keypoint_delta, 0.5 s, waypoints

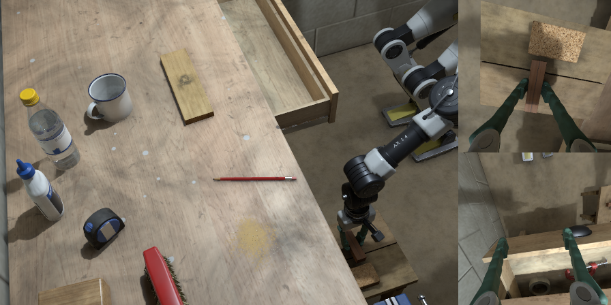R 115 868 1297, 0 100 0, 30 0 -96, 124. L 258 1369 656, 3 99 -10, -95 0 -32, 28. Camera 1731, -7 80 60, 100 9 0

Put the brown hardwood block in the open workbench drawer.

R500500500 L485297520527501510474501492
